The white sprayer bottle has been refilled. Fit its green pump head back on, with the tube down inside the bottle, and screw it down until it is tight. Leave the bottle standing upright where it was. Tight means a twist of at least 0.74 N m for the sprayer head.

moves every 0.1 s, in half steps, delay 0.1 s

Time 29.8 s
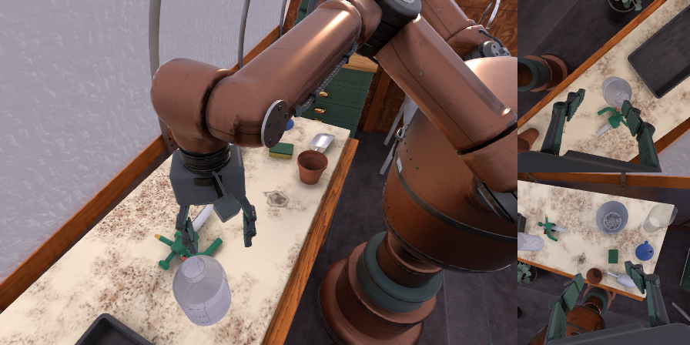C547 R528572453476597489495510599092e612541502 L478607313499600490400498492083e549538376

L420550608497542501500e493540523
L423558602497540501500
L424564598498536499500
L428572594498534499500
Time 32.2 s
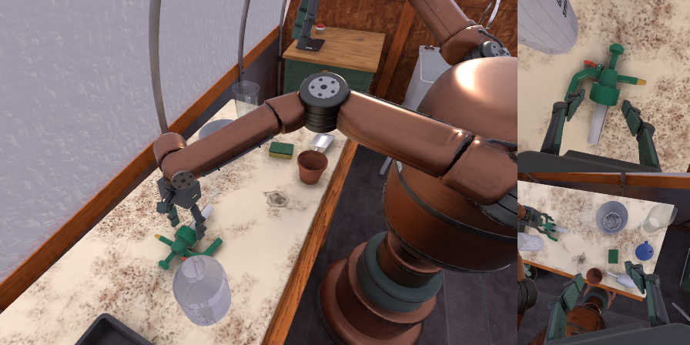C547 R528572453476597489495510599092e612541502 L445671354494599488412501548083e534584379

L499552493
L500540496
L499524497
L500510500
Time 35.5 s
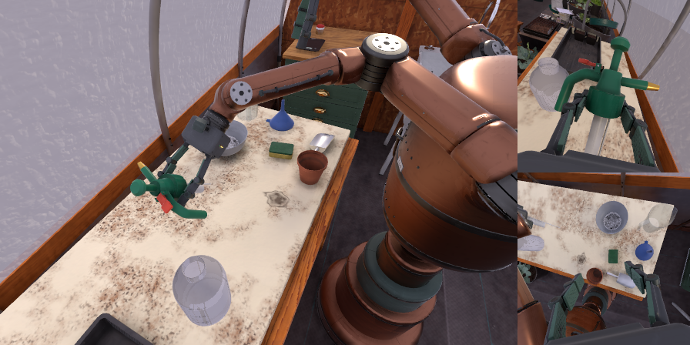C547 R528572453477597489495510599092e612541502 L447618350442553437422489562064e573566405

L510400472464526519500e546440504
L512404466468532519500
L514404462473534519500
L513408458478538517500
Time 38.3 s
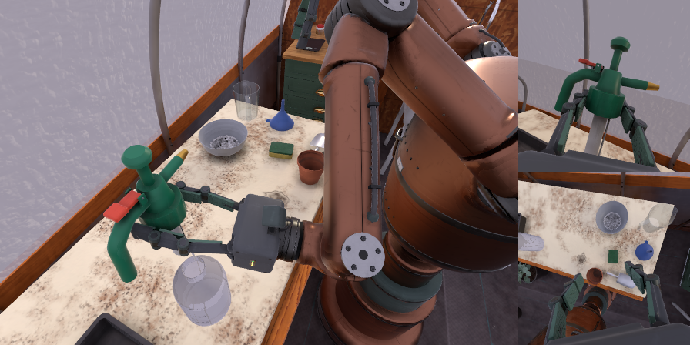C547 R528572453476597489495510599092e612541502 L461584306402488517517501599064e538536361

L505588504
L506588507500502500500e456558480
L505588509e458558480
L504590506
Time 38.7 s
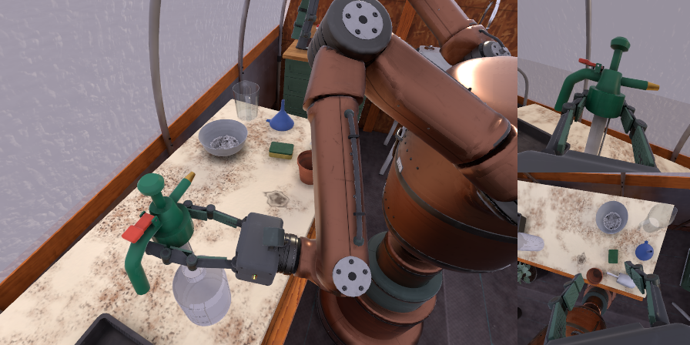C547 R528572453476597489495510599092e612541502 L462597307402488517517501599064e532545358

L502594505
L503604503e463606511
L503614503e471640538
L504614506e482658553
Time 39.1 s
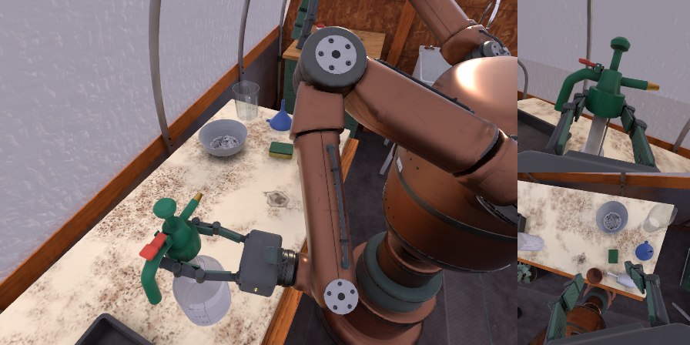C547 R528572453476597489495510599092e612541502 L462613308402488518518501598064e525560358

L504602506e495650552
L503582503e507626546
L502562501e512600540
L498542499e514574530
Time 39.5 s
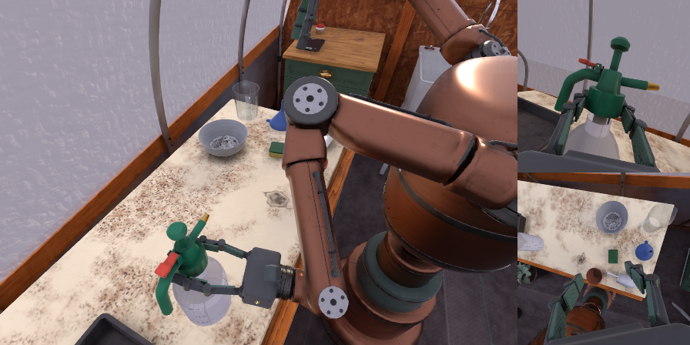C547 R528572453477597489495510599092e612541502 L463629309402488518518501598064e525582366

L500532500e512556522
L500520500
hold
L500504500
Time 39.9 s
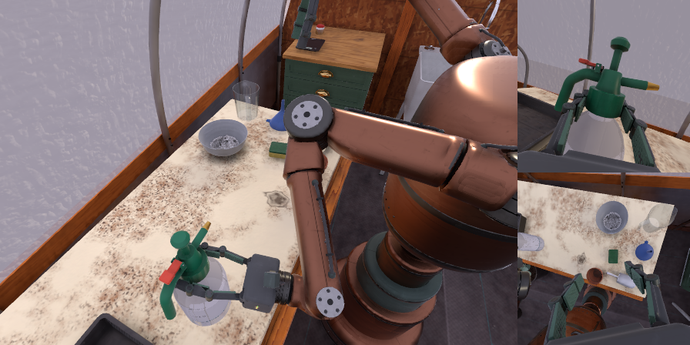C547 R528572453476597489495510599092e612541502 L462634309402488518518501598064e527589368

hold
hold
hold
hold
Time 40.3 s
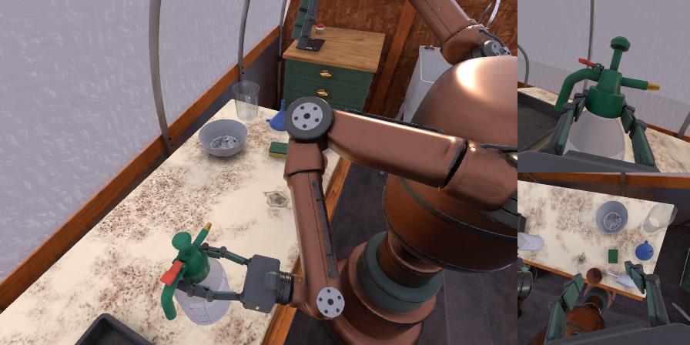C547 R528572453476597489495510599092e612541502 L462634309402487518518501598064e527589368

hold
hold
hold
hold
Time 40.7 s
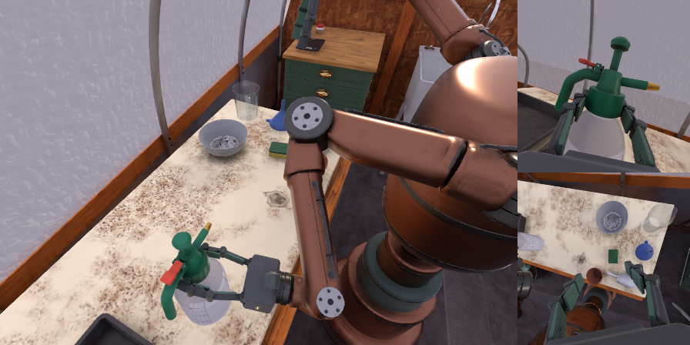C547 R528572453476597489495510599092e612541502 L462634309402487518518501598064e527589368

hold
hold
hold
hold
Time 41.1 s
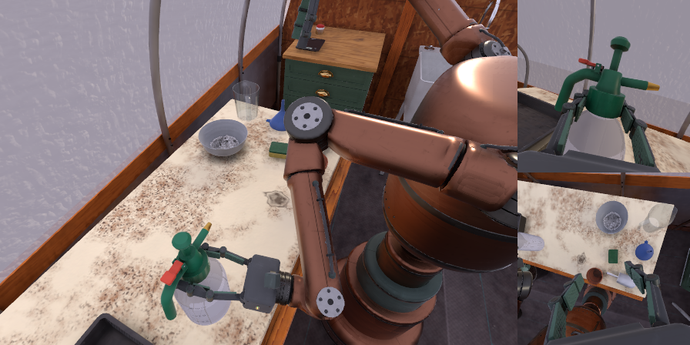C547 R528572453476597489495510599092e612541502 L462634309402487518518501598064e527589368

hold
hold
hold
hold
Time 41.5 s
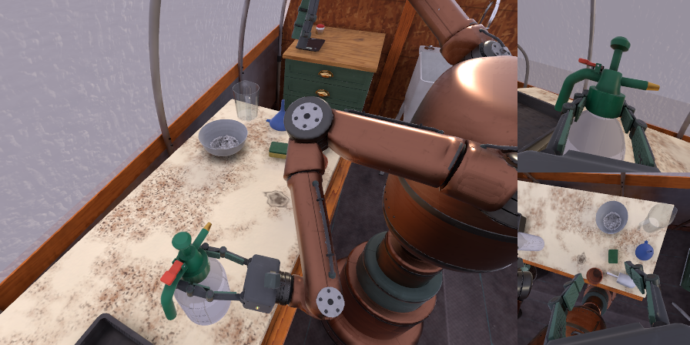C547 R528572453476597489495510599092e612541502 L462634309402487518518501598064e527589368

hold
hold
hold
hold
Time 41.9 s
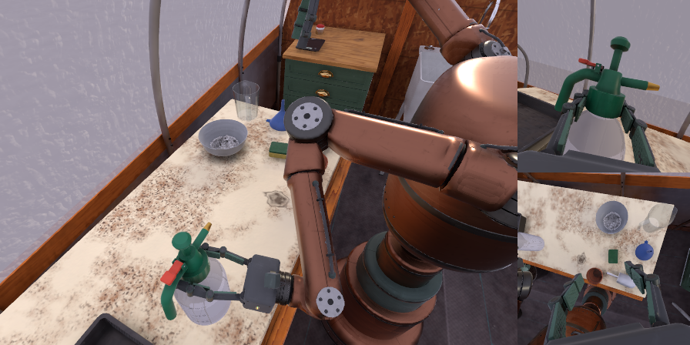C547 R528572453476597489495510599092e612541502 L462634309402487518518501598064e527589368

hold
hold
hold
hold
